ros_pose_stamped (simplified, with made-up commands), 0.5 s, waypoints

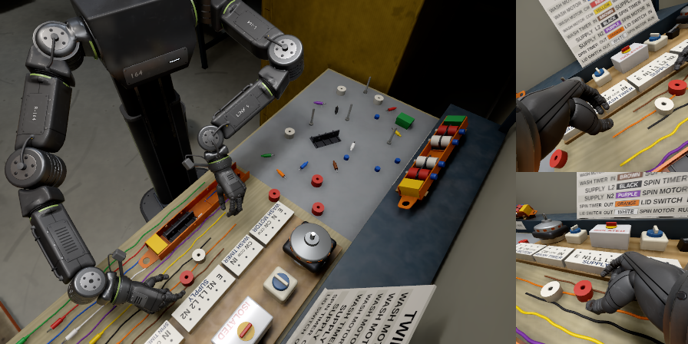R 609 -246 904, -18 68 -71, 97 26 0, 32, tips 13 8 105, 13 71 105, 5 36 62, -8 34 56, -18 33 50. L 532 -33 968, 15 -25 -96, -97 -20 -10, 16, tips 13 -25 104, 20 -53 105, 5 -53 105, -8 -34 55, -18 -33 50. Base. Camera 962 -238 1748, -50 35 -79, 57 82 1
right_pose: {position: {x: 0.6089, y: -0.2462, z: 0.9038}, orientation: {x: -0.561, y: -0.734, z: -0.233, w: 0.304}}
right_gripper: {position: 0.0325}
right_thumb: {thumb_x: 0.0128, thumb_y: 0.0084, thumb_z: 0.1047}
right_index: {index_x: 0.0127, index_y: 0.0705, index_z: 0.1055}
right_middle: {middle_x: 0.0049, middle_y: 0.0365, middle_z: 0.0623}
right_ring: {ring_x: -0.0085, ring_y: 0.0336, ring_z: 0.0557}
right_little: {little_x: -0.0182, little_y: 0.0327, little_z: 0.0501}
left_pose: {position: {x: 0.5318, y: -0.0327, z: 0.9680}, orientation: {x: 0.762, y: -0.631, z: 0.138, w: 0.048}}
left_gripper: {position: 0.0156}
left_thumb: {thumb_x: 0.0129, thumb_y: -0.0251, thumb_z: 0.1045}
left_index: {index_x: 0.0201, index_y: -0.0531, index_z: 0.1050}
left_middle: {middle_x: 0.0055, middle_y: -0.0533, middle_z: 0.1054}
left_ring: {ring_x: -0.0084, ring_y: -0.0339, ring_z: 0.0553}
left_little: {little_x: -0.0175, little_y: -0.0330, little_z: 0.0498}
base: {forward: 0.0000, left: 0.0000, turn_left: 0.000}

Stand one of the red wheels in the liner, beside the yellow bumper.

right_pose: {position: {x: 0.6023, y: -0.2173, z: 0.8778}, orientation: {x: -0.561, y: -0.734, z: -0.233, w: 0.304}}
right_gripper: {position: 0.0293}
right_thumb: {thumb_x: 0.0128, thumb_y: 0.0124, thumb_z: 0.1047}
right_index: {index_x: 0.0127, index_y: 0.0685, index_z: 0.1055}
right_middle: {middle_x: 0.0049, middle_y: 0.0363, middle_z: 0.0622}
right_ring: {ring_x: -0.0086, ring_y: 0.0338, ring_z: 0.0555}
right_little: {little_x: -0.0175, little_y: 0.0327, little_z: 0.0509}
left_pose: {position: {x: 0.5316, y: -0.0330, z: 0.9683}, orientation: {x: 0.761, y: -0.630, z: 0.144, w: 0.053}}
left_gripper: {position: 0.0164}
left_thumb: {thumb_x: 0.0128, thumb_y: -0.0247, thumb_z: 0.1044}
left_index: {index_x: 0.0201, index_y: -0.0524, index_z: 0.1051}
left_middle: {middle_x: 0.0055, middle_y: -0.0542, middle_z: 0.1054}
left_ring: {ring_x: -0.0084, ring_y: -0.0339, ring_z: 0.0549}
left_little: {little_x: -0.0181, little_y: -0.0331, little_z: 0.0492}
base: {forward: 0.0002, left: 0.0000, turn_left: 0.001}
